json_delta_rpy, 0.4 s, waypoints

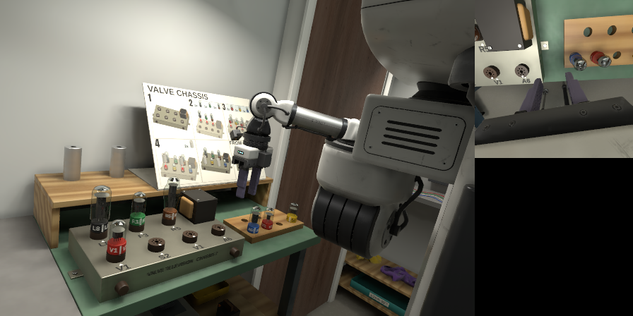R 542 -164 146, 0 1 -100, -2 -100 -1, 42. Base. Camera 142 474 385, 56 -80 -20, -79 -59 16

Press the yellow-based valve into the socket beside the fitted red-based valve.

{"arm": {"position": {"x": -22.4, "y": -147.4, "z": -13.1}, "rotation": {"roll": -0.6, "pitch": -0.1, "yaw": 0.0}}, "base": {"forward": -0.1, "left": 0.0, "turn_left": 0.0}}
